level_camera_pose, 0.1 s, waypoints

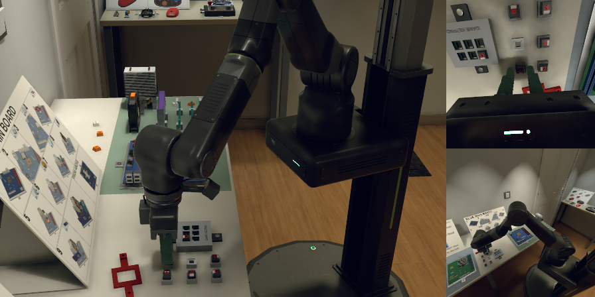R -104 672 843, 0 100 1, 5 1 -100, 24. Base. Camera 705, 0 47 88, 100 0 0
R474668461500600501505501400024 B500500500

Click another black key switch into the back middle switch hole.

R474668461500600500505500400024 B500499500
